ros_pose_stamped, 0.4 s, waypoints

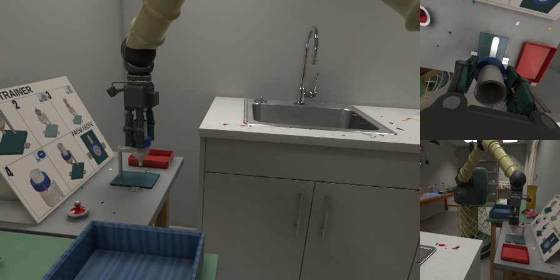R 880 -356 132, 0 1 -100, 46 -89 0, 57. Camera 215 172 404, 59 -74 -31, -77 -63 4
pose: {position: {x: 0.8803, y: -0.3564, z: 0.1324}, orientation: {x: -0.972, y: -0.236, z: -0.003, w: 0.002}}
gripper: {position: 0.0571}

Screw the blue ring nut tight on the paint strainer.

pose: {position: {x: 0.8805, y: -0.3549, z: 0.1335}, orientation: {x: -0.999, y: -0.036, z: -0.001, w: 0.002}}
gripper: {position: 0.0692}
